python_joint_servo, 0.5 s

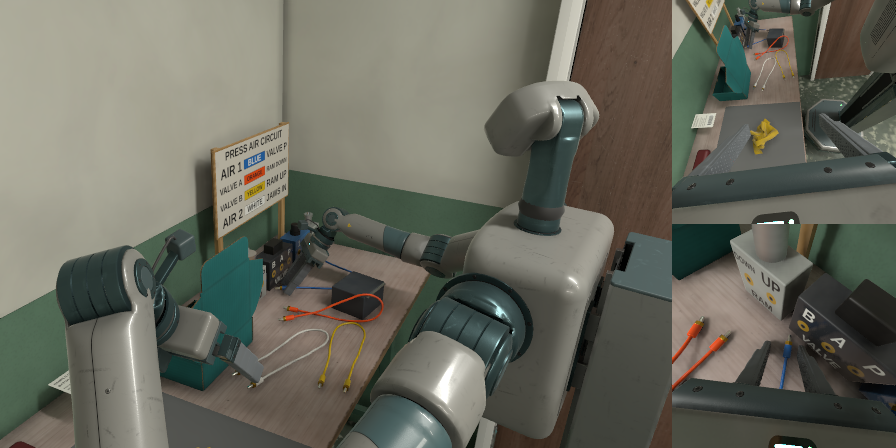R joints 47 34 -28 61 -114 72 -44, 796 -355 818, 39 40 -83, 72 -69 0, 50. L joints 9 73 35 125 126 -101 153, 366 386 1186, 16 -62 -76, -97 -26 0, 128. Torso joints 728. Base. Camera -88 813 1649, 48 -78 -39, -84 -54 5
right.servo_j([0.813, 0.588, -0.491, 1.072, -1.984, 1.253, -0.763])
right.gripper.move(0.050)
left.servo_j([0.149, 1.273, 0.613, 2.178, 2.206, -1.768, 2.665])
left.gripper.move(0.128)
torso.move(0.728)
base.move(0.000, 0.000, 0.000)

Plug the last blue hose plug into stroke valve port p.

right.servo_j([0.815, 0.587, -0.491, 1.065, -2.000, 1.239, -0.732])
right.gripper.move(0.030)
